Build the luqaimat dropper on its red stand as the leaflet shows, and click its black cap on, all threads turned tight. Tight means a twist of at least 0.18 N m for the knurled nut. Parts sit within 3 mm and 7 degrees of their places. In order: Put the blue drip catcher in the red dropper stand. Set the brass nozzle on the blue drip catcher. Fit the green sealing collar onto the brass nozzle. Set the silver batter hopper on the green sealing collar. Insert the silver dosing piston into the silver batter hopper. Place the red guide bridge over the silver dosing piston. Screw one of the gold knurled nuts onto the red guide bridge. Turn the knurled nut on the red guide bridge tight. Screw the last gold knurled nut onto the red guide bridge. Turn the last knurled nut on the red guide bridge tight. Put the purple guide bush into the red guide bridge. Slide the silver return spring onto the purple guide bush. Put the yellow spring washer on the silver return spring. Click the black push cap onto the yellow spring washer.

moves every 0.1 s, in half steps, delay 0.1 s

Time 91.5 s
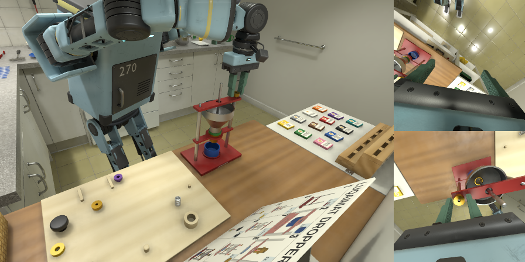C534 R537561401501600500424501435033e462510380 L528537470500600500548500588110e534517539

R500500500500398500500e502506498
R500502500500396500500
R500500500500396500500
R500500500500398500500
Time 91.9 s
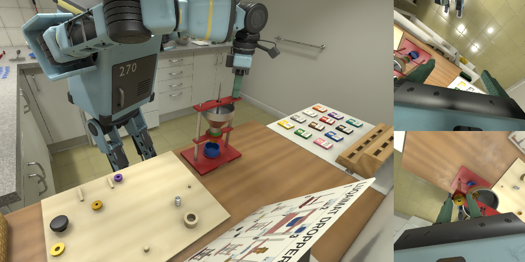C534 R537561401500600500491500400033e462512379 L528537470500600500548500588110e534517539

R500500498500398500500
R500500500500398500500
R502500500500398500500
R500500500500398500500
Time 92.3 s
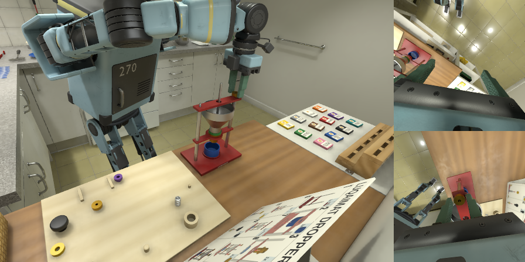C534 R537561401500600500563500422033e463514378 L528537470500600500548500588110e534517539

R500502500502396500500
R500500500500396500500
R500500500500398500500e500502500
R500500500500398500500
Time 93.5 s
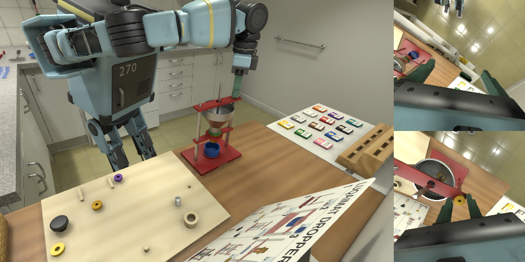C534 R537561401500600500515500599033e464520376 L527537470500600500548500588110e534517539

R500500500500566500500
R500500500500604500500e498488502
R500500500500610500500
R500500500500610500493
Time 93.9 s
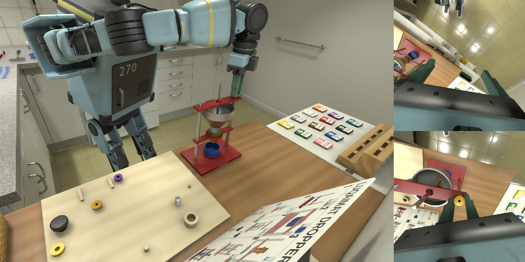C534 R537561401501600500557499582025e464519376 L527537470500600500548500588110e534517539

R500500500500610500504
R500500500500610500500
R500500500500610500500
R500500500500610500500e497486504
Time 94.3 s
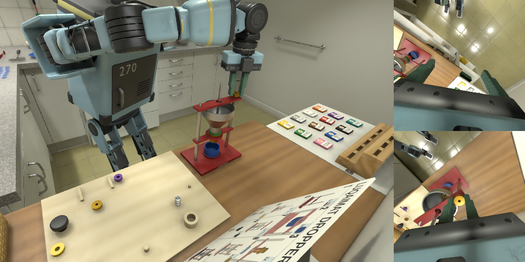C534 R537561401501600500597499523025e464517377 L528537470500600500548500588110e534517539

R500500500500610500500
R500500500500610500500
R500500500500612500500
R498500500500610500500
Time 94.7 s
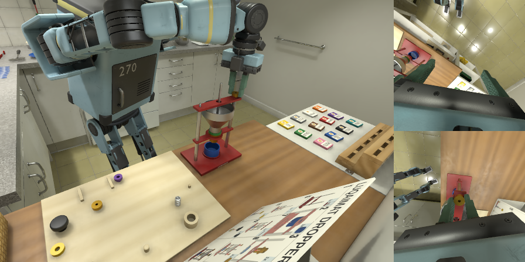C534 R537561401501600500577499436025e463515377 L528537470500600500548500588110e534517539

R498500500502610500500
R498500500502610502500
R498502500500610502500e499484508
R498502500500610502500
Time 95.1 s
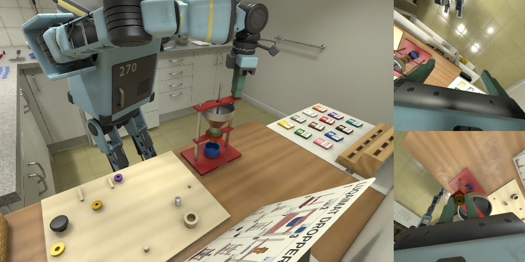C534 R537561401500600501504501400025e463514378 L528537470500600500548500588110e534517539

R498502500500610500500
R500500500500610500500
R500502500500610502500
R500502500500610502500
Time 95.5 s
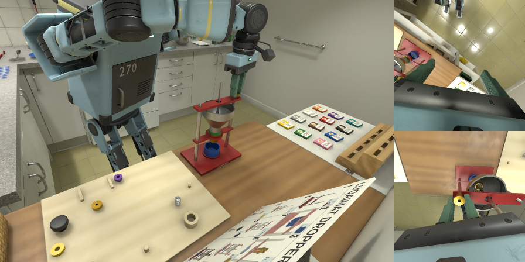C534 R537561401501600501429501430024e462510379 L528537470500600500548500588110e535517539

R498502500500610502500
R498502500500610502500
R498502500500610502500e498482512
R498502500500610502500
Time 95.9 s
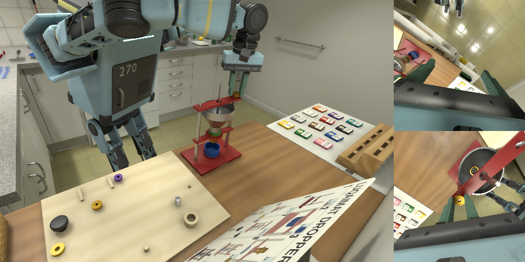C534 R537561401501600501400501505024e462508380 L528537470500600500548500588110e535517539

R498500500500610502500
R498500500500610502504
R498500500500602502500
R498500500500562502500
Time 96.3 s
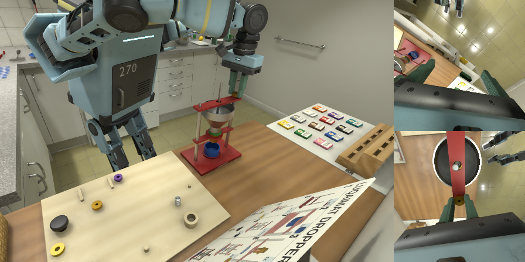C534 R537561401501600501435500576024e461504383 L528537470500600500548500588110e535517539

R498500500500522500500
hold
hold
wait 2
R498500500500456502510
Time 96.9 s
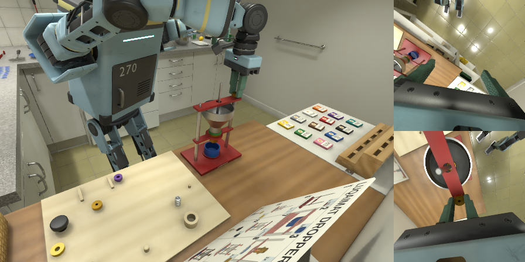C534 R537561401501600501451500587024e461503383 L528537470500600500548500588110e535517539

R498500500500412500500
R500500500500396500500
R500500500500398500500
R502502500500398500500
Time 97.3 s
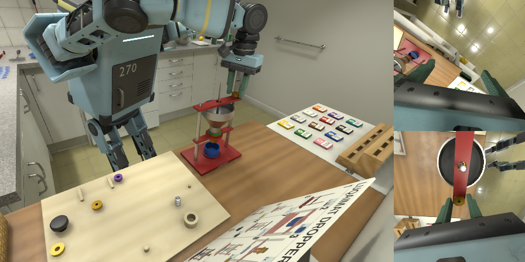C534 R537561401500600500414500552034e462506382 L527537470500600500548500588110e535517539

R502500500500398498500
R500500500500398498500
R500498500500396500500e500506498
R500500500500396500500
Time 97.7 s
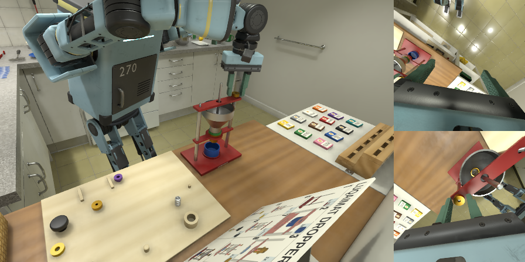C534 R537562401501600500403501478034e462509380 L528537470500600500548500588110e535517539

R500500500500398500500
R500502500500398500500
R502500500500398498500
R500500500500398500500
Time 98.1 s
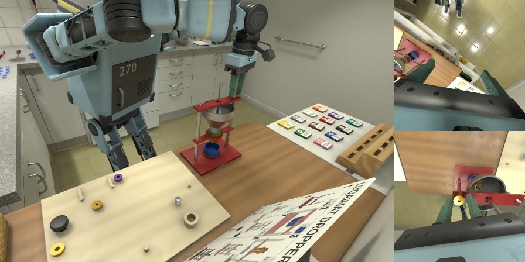C534 R537561401500600500446500416034e462511379 L528537470500600500548500588110e534517539

R500500500500398500500
R500500500500396500500
R500500500500396500500
R500500498500398500500
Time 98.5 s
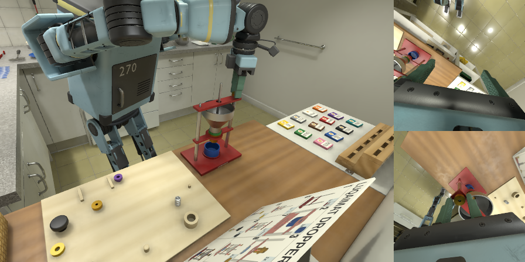C534 R537562401500600500521500402034e463514378 L527537470500600500548500588110e534517539

R500500498500398500500
R500500500500398500500
R500500500500398500500e500500500
R500500502502398500500
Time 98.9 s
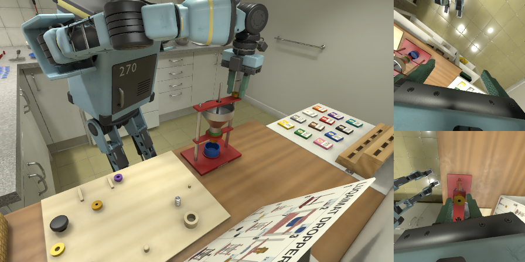C534 R537561401500600500583500445034e463516377 L528537470500600500548500588110e534517539

R500500502502396500500
R500500500500396500500
R500500498500398498500
R500500500500398500500
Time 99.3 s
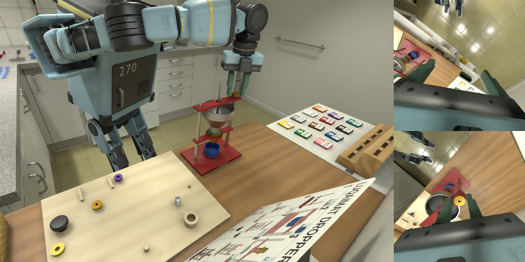C534 R537561401500600500598500519034e464517377 L528537470500600500548500588110e534517539

R500500500500398500500
R502500502500398500500
R500500500500398500500
R500500500500396500500
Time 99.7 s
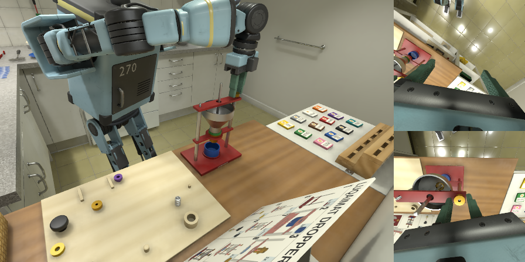C534 R537561401500600501565499576034e464519377 L527537470500600500548500588110e534517539

R500500500500412500485
R500500500500486500500
R500500500500566500500
R500500500500604500500e496488499
